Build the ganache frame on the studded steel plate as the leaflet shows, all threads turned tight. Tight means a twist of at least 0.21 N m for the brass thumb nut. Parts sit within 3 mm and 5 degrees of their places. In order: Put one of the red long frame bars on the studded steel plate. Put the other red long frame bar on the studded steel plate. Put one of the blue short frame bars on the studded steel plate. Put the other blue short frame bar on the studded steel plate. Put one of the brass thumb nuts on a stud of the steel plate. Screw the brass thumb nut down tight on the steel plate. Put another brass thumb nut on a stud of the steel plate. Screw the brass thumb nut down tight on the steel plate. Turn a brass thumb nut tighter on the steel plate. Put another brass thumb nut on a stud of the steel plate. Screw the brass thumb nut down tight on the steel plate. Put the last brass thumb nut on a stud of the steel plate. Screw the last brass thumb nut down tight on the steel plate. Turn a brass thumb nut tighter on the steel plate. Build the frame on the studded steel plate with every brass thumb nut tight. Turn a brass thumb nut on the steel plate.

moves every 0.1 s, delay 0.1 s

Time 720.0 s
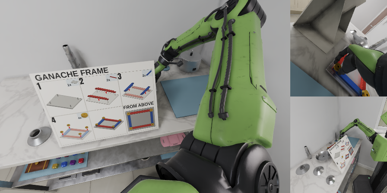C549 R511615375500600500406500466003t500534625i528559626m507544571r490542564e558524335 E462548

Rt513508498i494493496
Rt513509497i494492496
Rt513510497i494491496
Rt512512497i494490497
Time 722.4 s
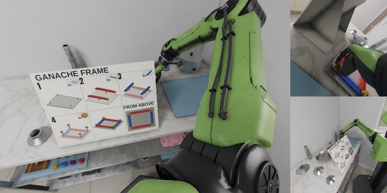C549 R511615374500600500406500466009t506530625i522563625m507544571r490542564e558524335 E462548

Rt510513496i496489497
Rt504499500i496502500
Rt502496500i498504500
Rt501495500i500505500
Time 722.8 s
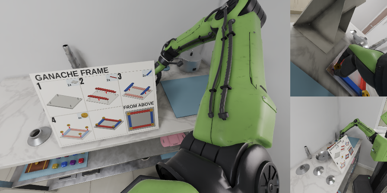C549 R511615375500600500406500466012t515528625i515566626m507544571r490542564e558524335 E462548

Rt496497500i504503500
Rt489500500i510500500
Rt485505500i515495500
Rt486508499i514493499
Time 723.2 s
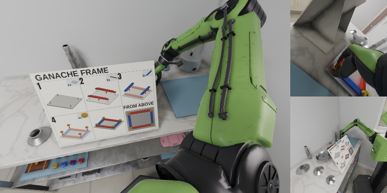C549 R511615375500600500406500466018t511524625i519570626m507544571r490542564e558524335 E462548

Rt493509499i507492499
Rt502511499i498490498
Rt509513499i493487497
Rt512509500i494490498
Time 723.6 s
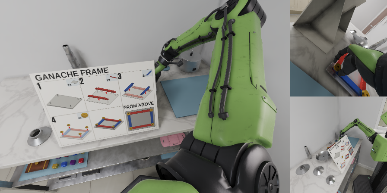C549 R511615375500600500406500466005t499533625i531561625m507544571r490542564e558524335 E462548

hold
Rt511507500i495493498
Rt511507499i494493497
Rt512508498i493493497
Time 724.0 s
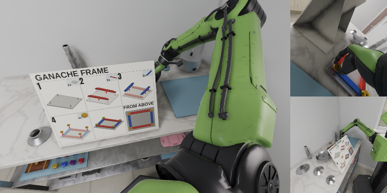C549 R511615375500600500406500466004t502533625i528560625m507544571r490542564e558524335 E462548

Rt513509497i494492496
Rt513510496i494491496
Rt512512496i494490496
hold
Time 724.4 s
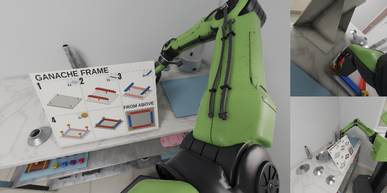C549 R511615375500600500406500466010t508529625i521564625m507544571r490542564e558524335 E462548

Rt505499500i496502500
Rt503497500i499504500
Rt502495500i499506500
Rt499496500i502504500
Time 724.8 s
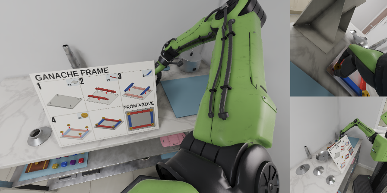C549 R511615374500600500406500466014t515527625i515567625m507544571r490542564e558524335 E462548

Rt492499500i507501500
Rt486504500i513496500
Rt484508500i515493500
Rt490509500i510492500
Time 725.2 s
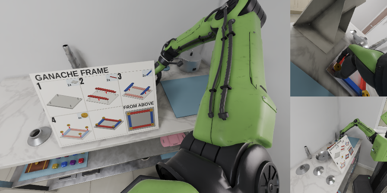C549 R511615375500600500406500466018t508524625i522570625m507544571r490542564e558524335 E462548

Rt499510499i502491499
Rt507512499i495488498
Rt510513499i493487497
Rt511508500i495492498
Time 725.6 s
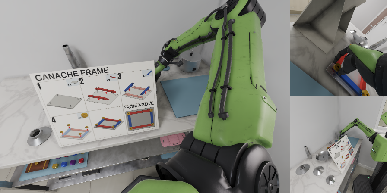C549 R511615375500600500406500466003t500534625i530559625m507544571r490542564e558524335 E462548

Ri495493497
Rt512507499i494493497
Rt512508498i493493497
Rt513509497i493493496
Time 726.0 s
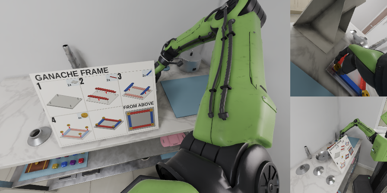C549 R511615375500600500406500466005t502533625i528560625m507544571r490542564e558524335 E462548

Rt512510496i493492496
Rt512511496i494491496
Rt510512496i495490497
Rt509513497
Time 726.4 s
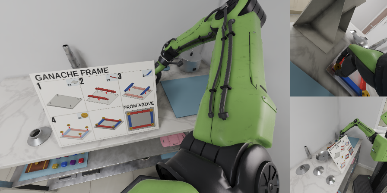C549 R511615374500600500406500466011t510529625i519565625m507544571r490542564e558524335 E462548

Rt503498500i498502500
Rt501495500i499505500
Ri500505500
Rt495497500i505503500
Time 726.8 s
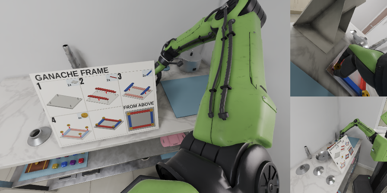C549 R511615375500600500406500466014t515526625i515567625m507544571r490542564e558524335 E462548

Rt488501500i511499500
Rt484506500i515495500
Rt486508500i513493500
Rt495510500i505491500
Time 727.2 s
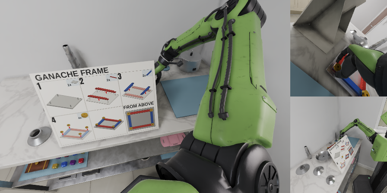C549 R511615375500600500406500466016t504525625i525569625m507544571r490542564e558524335 E462548

Rt504512499i497489498
Rt510514499i493487497
Rt512508500
Ri495492498
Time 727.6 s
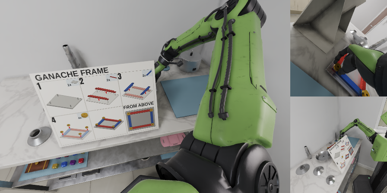C549 R511615375500600500406500466002t500534625i529559625m507544571r490542564e558524335 E462548

Rt512507499i495493497
Rt512508498i494493497
Rt512509497i493493496
Rt512510497i493492496
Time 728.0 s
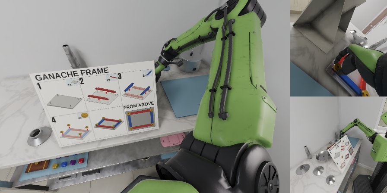C549 R511615375500600500406500466006t503532625i527561625m507544571r490542564e558524335 E462548

Rt512511497i493491497
R500500500t511512497i495490497
Rt510513496
Rt504499500i497501500
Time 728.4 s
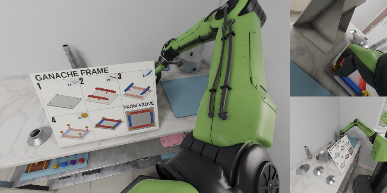C549 R511615375500600500406500466011t511529625i518565626m507544571r490542564e558524335 E462548

Rt503496500i498504500
Rt502495500i499505500
Rt498496500i503504500
Rt491499500i509501500
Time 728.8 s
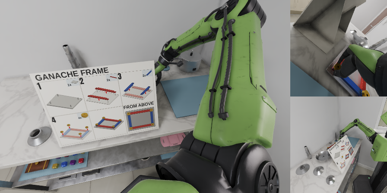C549 R511615375500600500406500466016t515525625i515569626m507544571r490542564e558524335 E462548

Rt485504500i514496500
Rt485508500i514493500
Rt491509499i508492499
Rt501511499i500490498
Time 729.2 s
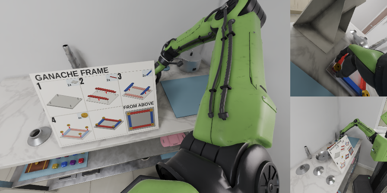C549 R511615375500600500406500466014t501526625i529567626m507544571r490542564e558524335 E462548

Rt508513499i494488497
Rt510513499i493488497
Rt511508500i495492498
Ri495492498
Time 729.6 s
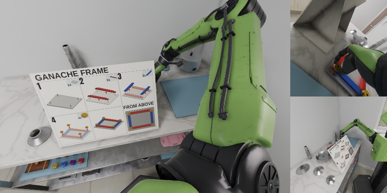C549 R511615375500600500406500466002t501534625i529559625m507544571r490542564e558524335 E462548

Rt512507499i495493497
Rt512508498i493492497
Rt513508497i493492496
Rt513509497i493491497
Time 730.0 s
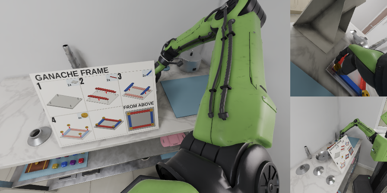C549 R511615375500600500406500466006t503532625i526562625m507544571r490542564e558524335 E462548

Rt513511497i494490497
Rt512512497i495490497
hold
Rt505497500i497503500
